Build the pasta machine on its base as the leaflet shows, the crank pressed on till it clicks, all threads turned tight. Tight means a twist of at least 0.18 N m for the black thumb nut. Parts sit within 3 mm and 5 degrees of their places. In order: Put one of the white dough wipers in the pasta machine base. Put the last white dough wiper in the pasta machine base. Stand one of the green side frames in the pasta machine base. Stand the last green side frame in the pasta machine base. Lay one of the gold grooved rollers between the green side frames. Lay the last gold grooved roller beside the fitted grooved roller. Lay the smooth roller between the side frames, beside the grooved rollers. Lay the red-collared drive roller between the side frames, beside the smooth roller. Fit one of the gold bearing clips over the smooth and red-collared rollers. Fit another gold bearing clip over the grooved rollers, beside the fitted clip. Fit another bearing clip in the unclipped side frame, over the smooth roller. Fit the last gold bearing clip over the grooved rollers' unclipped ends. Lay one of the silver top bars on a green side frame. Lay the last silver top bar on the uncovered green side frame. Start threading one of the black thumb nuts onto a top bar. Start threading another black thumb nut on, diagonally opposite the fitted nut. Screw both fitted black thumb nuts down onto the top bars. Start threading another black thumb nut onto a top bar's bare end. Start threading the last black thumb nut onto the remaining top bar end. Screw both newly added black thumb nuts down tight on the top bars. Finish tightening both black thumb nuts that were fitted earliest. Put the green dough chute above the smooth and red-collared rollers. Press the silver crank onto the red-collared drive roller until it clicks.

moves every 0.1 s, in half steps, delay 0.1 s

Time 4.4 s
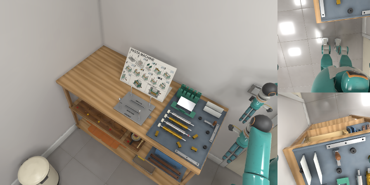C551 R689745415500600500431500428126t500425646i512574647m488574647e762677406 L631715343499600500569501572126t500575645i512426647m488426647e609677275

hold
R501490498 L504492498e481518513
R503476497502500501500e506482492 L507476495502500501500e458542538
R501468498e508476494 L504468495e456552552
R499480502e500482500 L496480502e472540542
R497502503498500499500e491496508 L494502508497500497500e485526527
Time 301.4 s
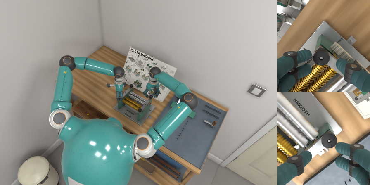C551 R540771463500600500588500548033t500474646i512525646m488524646e580702402 L484773460500600501474499596034t500526645i512475647m488475647e412697457

R503536508502396499500 L500510500500474500500
R502524499502434499500
R499508498 L500498500
R500500500500496500500
hold
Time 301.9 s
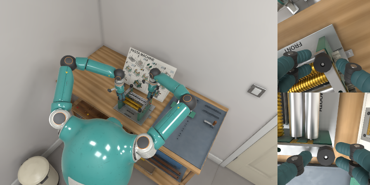C551 R541776465500600500545500589033t500474646i512525646m488524646e581707403 L484775460500600501455499589034t500526645i512475647m488475646e412697457

hold
R502502499500502500500t500504500i500496500m500496500 L500500500t500497500i500505500m500504500
R502502499t500505500 L498500501500502500500t500496500m500505500
R502502499500502500500t500505500i500495500m500496500 Lt500496500i500506500m500505500
R500500500500504500500t500505500i500496500m500496500 L500500500500502500500t500496500i500506500m500505500
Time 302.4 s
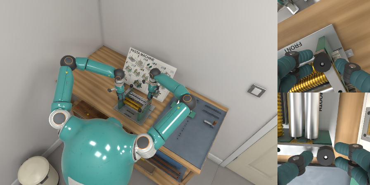C551 R541777465500600500546500589026t500478646i512522646m488521646e581707403 L484776460500600500455500590027t500523645i512479647m488479647e412697457

Rt500505500i500496500m500496500 L500500500500504500500t500496500i500506500m500505500
R500500500500510500500t500505500i500496500m500496500 L500500500500510500500t500496500i500506500m500505500
R498500501500544500500t500505500i500496500m500501500e497492500 L500500500500544500500t500496500i500500499m500501500
R498500501500582500500t500507497i500495498m500495498 L501502502500582500500t500501500i500503499m500501500
R500500503500602500500t500522489i500484493m500483493e493484500 L501502502500602500500t500485494i500515494m500512495
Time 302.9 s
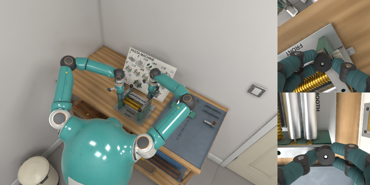C551 R541777465500600500565500576018t500483646i512517647m488519647e580706403 L484776460500600500477500597019t500519645i512482647m488483647e412699458

R500500503500610500500t500529483i500478490m500475490 L503500500500610500500t500471484i500527488m500524489
R500498503501612502500t500531480i500476488m500474488 L503500500500612500500t500463475i500534481m500532482
R502498503501614502500t500534478i500474487m500472487e492482499 L504498499502612499500t500466478i500531484m500529485
R502498503500612500500t500536474i500471484m500469484 L503498498502612499500
R502498503500612500500t500536475i500471485 L503498498502612499500t500466477i500532482m500530484
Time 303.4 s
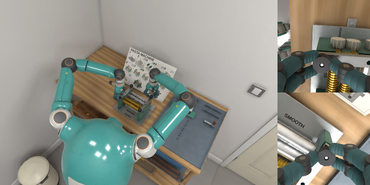C551 R541777466500600500600500496013t500486644i512515645m488517646e579703403 L485776460500600500562500578013t500515643i512485646m488486646e411704460

R502498503501612502500 L502498496500612500500t500465477e498512504
R503498500501614502500 L502498496500614500500
R503498500500614500500e488482501 L502498496500614497500
R503498500498612501500 L501498494500612497500
R503498500501612502500 L499498496502614499500
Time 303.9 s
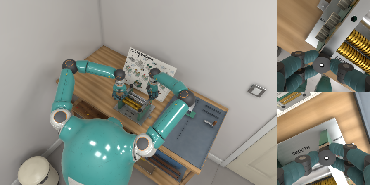C551 R541777466500600500548500412013t500486644i512515645m488517646e576699403 L485776459500600500599500487012t500515643i512485646m488486646e411708461

R502498499501614502500e490478497 L499498496500614500500e498512504
R502498499501612502500 L499498496499612498500
R502498499500606500500 L499498496499606498500
R500498500500568500500 L499498496499568498500
R498498501500526500500 L500498497500526500500
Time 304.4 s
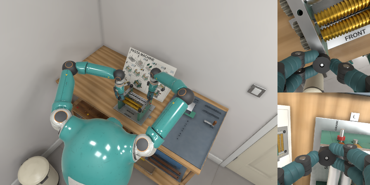C551 R542777466500600499446500416013t500486644i512515645m488517646e574694403 L484776459500600501536501407012t500515643i512485646m488486646e410713463

hold
hold
L500498497499542498500
L499498496499584498500e497504500
L498498497497600500500
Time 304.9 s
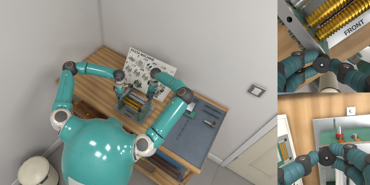C551 R542777466500600499442499419013t500486644i512515645m488517646e574694403 L484776459500600501521501402012t500515643i512485646m488486646e410713463

L498498497498596501500
L498498497500562500500
L500498497499526498500
Lt500466478i500535481m500527485
hold
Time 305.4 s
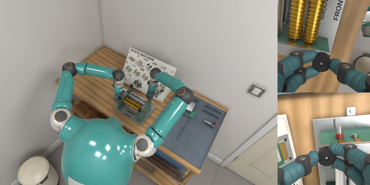C551 R542777466500600499442499419013t500486644i512515645m488517646e573694403 L483776459500600501460501409013t500515644i512483646m488488645e409715463

L504498495500508500500
L502498496500542500500
L502498496500580500500
L504498495497600500500i500537479m500523487
L505498494497604500500i500539478m500518490e503506500
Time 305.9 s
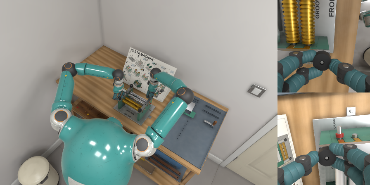C551 R542777466500600499442499419013t500486644i512515645m488517646e573694403 L483776460500600501435501424010t500514643i512482647m488493643e408716463

L505500494500604500500i500542476m500503499e506504501
L505500494500598500500t500466477i500543475m500499502e504506502
L505498494498562501500t500467478i500544474m500496504
L505500494498526501500i500545473m500493505
Li500545473m500491506
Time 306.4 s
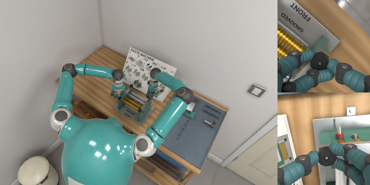C551 R542777466500600499442499419013t500486644i512515645m488517646e574694403 L483776459500600501400500496000t500511642i512481647m488508637e408718463

hold
Lt500474485i500535482m500492506
L506500498t500491496i500513496m500497502
Lt500501500i500499500m500499500
Lt500502500i500498500m500497500
Lt500502500i500497500m500495501
L503498498t500503500i500496500m500493502
Lt500507501i500494499m500474508
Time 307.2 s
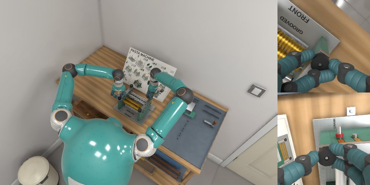C551 R542777466500600499442499419013t500486644i512515645m488517646e574694403 L483776459500600501400500498004t500515643i512479647m488509635e408718463

Lt500507502m500465510
Lt500506502i500498499m500457511
Lt500504502m500454512
Li500502500m500450511
L514494492i500504500m500446510
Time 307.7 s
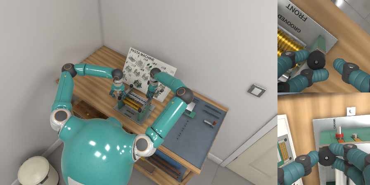C551 R542777466500600499442499419013t500486644i512515645m488517646e574694403 L482776460499600501400499497020t500523645i512472647m488499637e408718463

L516488491t500501500i500505500m500442509
L518482491i500507499m500439507
L520476490i500510498m500439506
L518478487m500445502
L502486499i500503499m500511500
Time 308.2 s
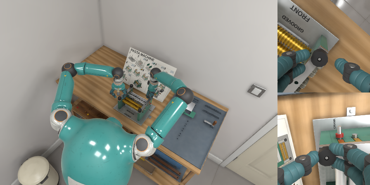C551 R542777466500600500442499419013t500486644i512515645m488517646e573694403 L484772459500600501400500498047t500524645i512476647m488444648e409716463

Li500499500m500533500
L498496501m500535500
L499498498500498500500
Lm500509499
L498500501500498500500
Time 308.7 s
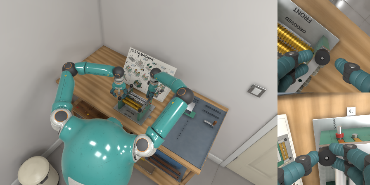C551 R542777466500600499442499419013t500486644i512515645m488517646e573694403 L484770459500600500400500497033t500524645i512477646m488472647e409715463

L498502501500490500500
L500502500500458500500m500501500
L500500497500426500500
L500498497500408500500
L500500497500402500500e499482496
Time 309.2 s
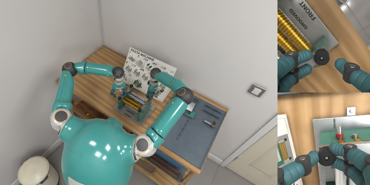C551 R542777466500600499442499419013t500486644i512515645m488517646e573694403 L484770459500600501408500460031t500524645i512476646m488476647e409714463

L502500499499400498500
L502500499499400498500
Rt500535476m500468483 L502500499500400500500
L502500499498400501500e505482496
L503500500498402501500
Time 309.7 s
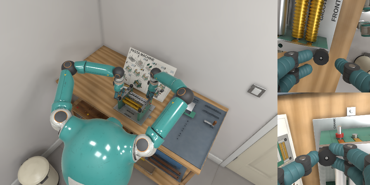C551 R542777466500600499442499419013t500486644i512515645m488517646e573694403 L484770458500600500467500405031t500524645i512476646m488476647e409711462

L501500502500400500500
L501500502500400500500
L501500502500400500500
L504498502500400500500e505480494
L501500502500408500500
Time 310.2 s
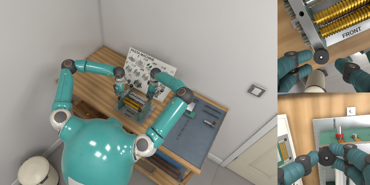C551 R542777466500600499442499419013t500486644i512515645m488517646e574694403 L485770458500600500555500417031t500524645i512476646m488476647e410707461

L500506500500440500500
R498498501 L498516501
L500520500500496500500
L500520500
L500518500
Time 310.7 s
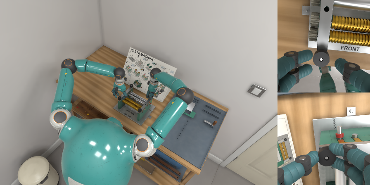C551 R542777466500600499442499419013t500486644i512515645m488517646e573694403 L485773459500600500586500449031t500524645i512476646m488476647e411707461

L498516501
hold
L499504498
hold
L500500500
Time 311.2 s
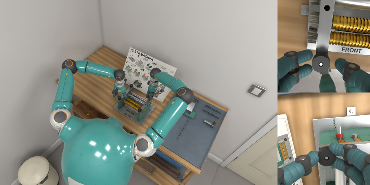C551 R542777466500600499442499419013t500486644i512515645m488517646e573694403 L485776458500600500586500449031t500524645i512476646m488476647e411708461

Lt500496500i500503500m500504500
L500498503500502500500t500495500i500504500m500505500
Lt500495500i500504500m500505500
L498498501500502500500t500495500i500504500m500505500
L498500501500508500500t500495500i500504500m500505500
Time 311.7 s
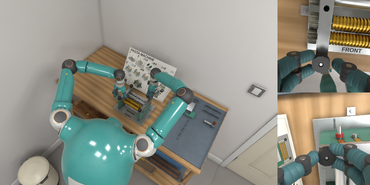C551 R542777466500600499442499419013t500486644i512515645m488517646e573694403 L485776459500600500585500448021t500519645i512480646m488481647e411708461

L499500498500540500500t500495500i500505500m500500499
L499500498500574500500t500493497i500505498m500506497
L499500498500592500500t500478489i500518493m500518493e497508502
L497500500500596500500t500472483i500523489m500524490
L497498500502596499500t500471483i500524489m500524489
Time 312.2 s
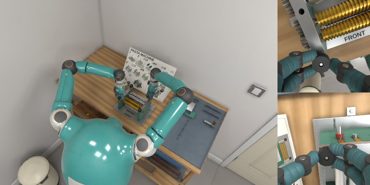C551 R542777466500600499442499419013t500486644i512515645m488517646e573694403 L485776458500600500546500411014t500515645i512483646m488484646e410710462

L498498501500592497500t500468480i500527487m500524489
L504498502499560498500t500466477i500532483m500523488
Lt500465476i500535482
Li500537481m500512494
Li500538480m500503500
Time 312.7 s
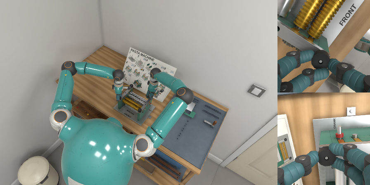C551 R542777466500600499442500419013t500486644i512515645m488517646e574694403 L483776458499600500496500400006t500513643i512479646m488501640e409712462

Rt500528484i500477489m500475488 L510498503500502497500t500473483i500530486m500502499
Rt500510496i500492497m500491497 Lt500490496i500511497m500501500
Rt500499500i500501500m500501500 L510498503500500497500t500501500i500499500m500499500
Rt500498500i500502500m500502500 L510498503499502498500t500502500i500498500m500498500
R498498501501502502500t500498500i500503500m500503500 L510498503499504498500t500503500i500497500m500496500
Rt500497500i500504500m500504500 Lt500503500i500497500m500494501
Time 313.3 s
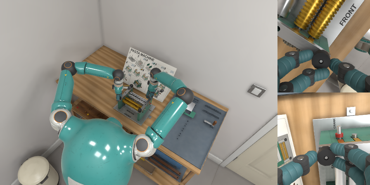C551 R542777466500600500442500419018t500483645i512517646m488519646e574694403 L483776458499600500495500400010t500516644i512477647m488501639e409712462

R498496501500500500500t500494500i500506500m500505500 L510492500t500507500i500496500m500480505
R501474502t500494500i500506500m500503500 L510468500502498499500t500507501i500499500m500472508
R503448500i500504500 L502446503i500502500m500469508
R503432500i500501501 L470444503m500472505e460466487
R502436499 L426464501m500494502e424476485
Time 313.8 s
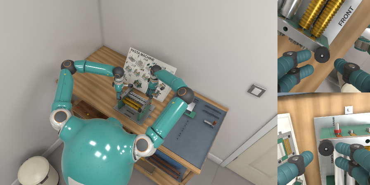C551 R542767466500600500441500419031t500476645i512525646m488523646e573690401 L481767459500600501495501400033t500524645i512476647m488471647e406708461

R497458500m500500501 L398482502m500505500e403488481
L394492502m500509499e396498476
L394494502e395498467
L396494501m500503500
L396494501
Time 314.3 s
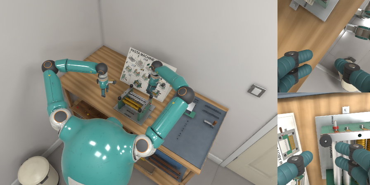C551 R542762466500600500441500419031t500476645i512524647m488524647e573688400 L456764459500600501495501400031t500524645i512476647m488476646e384706455

R499498498 L394492502
L394494502
L396496501
L396496501
L397494503
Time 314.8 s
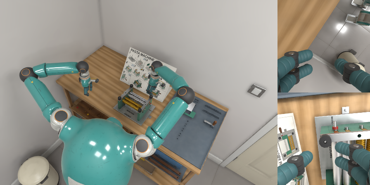C551 R542762466500600500441500419031t500476645i512524647m488524647e573688400 L425763460500600501495501400030t500524645i512476647m488477647e354707435

L407494503500500500500
L426496501
L460498500
L488500501
hold
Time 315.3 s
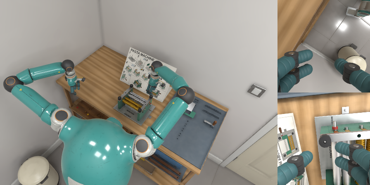C551 R542762466500600500441500419031t500476645i512524647m488524647e573688400 L409762460500600500495500400030t500524645i512476647m488477647e345707422

hold
R500508487498516514500t500503501i500495500m500495500
R500518473496534528500t500504501m500494500
R502524466494544535500t500504501i500495500m500494500
R499524466493546538500t500506500i500495500m500494500
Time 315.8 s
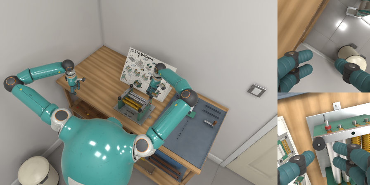C551 R541765462487599499430490430024t500479646i512520647m488519647e577690397 L409762460500600500495500400030t500524645i512476647m488477647e345707422

R499526466493544538500t500506500i500495500m500494500
R499526466493544538500t500506500i500495500m500494500e547524449
R499526466493544538500t500506500i500494500m500494500e545524443
R498524464493544538500t500506500i500495500m500494500e544528442
R499524463493544538500t500506500i500494500m500494500e540528440
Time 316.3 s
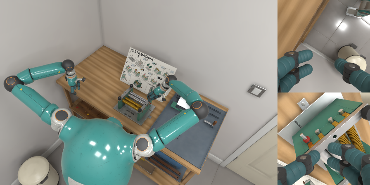C551 R540772453452587507416456468006t500488646i512512647m488510647e592698381 L410762460500600501495501400030t500524645i512476647m488477647e345707422

R499528463493546538500t500506500i500494500m500494500e539534435
R498524464493544538500t500505499i500494499m500496499e533532435
R498528464493544538500i500498499m500497499
R498528464493544538500t500507497i500495498m500494498
R497528462493544538500t500512494i500491496m500490495
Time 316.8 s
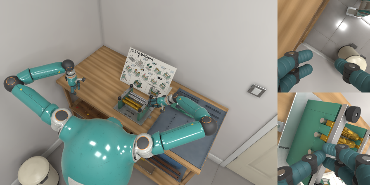C551 R539779443431568527431428506000t500495645i512506646m488504647e601707363 L410762460500600500495500400030t500524645i512476647m488477647e345707422

R497526462493544538500t500515492i500489495m500487494
R497530462494542535500t500508496i500495498m500493497
R498544474495530524500t500501499i500500501m500498499
R499554486498518514500t500501500i500501500m500499499
R499536496498508507500t500500499m500499500
